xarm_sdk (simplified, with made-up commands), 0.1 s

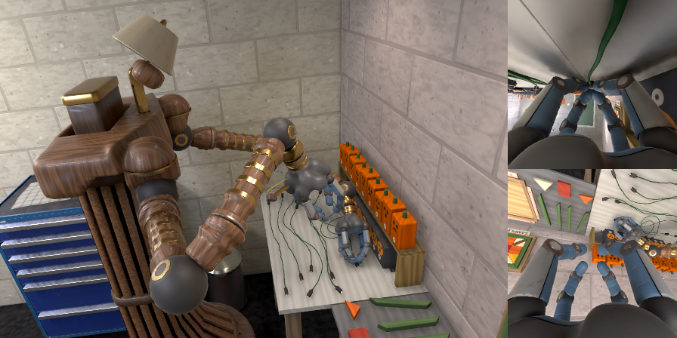R 571 -353 411, 42 11 -90, 44 84 31, 35, tips 0 -28 179, 27 0 178, 0 27 178, -27 0 178. L 736 -148 21, -7 -76 -64, 72 41 -56, 3, tips 0 14 175, 16 -6 176, 2 -9 171, -8 2 171. Base. Camera 364 -1204 986, 2 90 -44, 99 -7 -10
right.set_servo_cartesian([570.7, -352.9, 411.3, 160.9, 18.0, 146.3])
right.set_gripper_position(152)
right.move_thumb(0.0, -27.6, 178.7)
right.move_index(26.8, -0.1, 178.4)
right.move_middle(0.0, 27.0, 178.5)
right.move_ring(-26.8, -0.1, 178.4)
left.set_servo_cartesian([736.0, -147.7, 20.8, -138.9, 31.2, 143.8])
left.set_gripper_position(15)
left.move_thumb(0.0, 14.4, 175.1)
left.move_index(16.4, -5.7, 176.0)
left.move_middle(1.8, -8.6, 171.3)
left.move_ring(-8.2, 1.8, 171.3)
base.move(0.0, 0.0, 0.0)

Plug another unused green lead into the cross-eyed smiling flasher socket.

right.set_servo_cartesian([571.0, -353.1, 411.1, 160.9, 18.0, 146.3])
right.set_gripper_position(155)
right.move_thumb(0.0, -27.5, 178.6)
right.move_index(27.2, -0.1, 178.6)
right.move_middle(0.0, 27.3, 178.7)
right.move_ring(-27.2, -0.1, 178.6)
left.set_servo_cartesian([733.1, -147.8, 33.5, -138.9, 31.1, 143.8])
left.set_gripper_position(0)
left.move_thumb(0.0, 1.5, 167.6)
left.move_index(-6.7, 3.3, 160.8)
left.move_middle(0.4, 6.9, 160.9)
left.move_ring(5.6, -0.2, 161.9)
base.move(0.1, 0.0, 0.0)
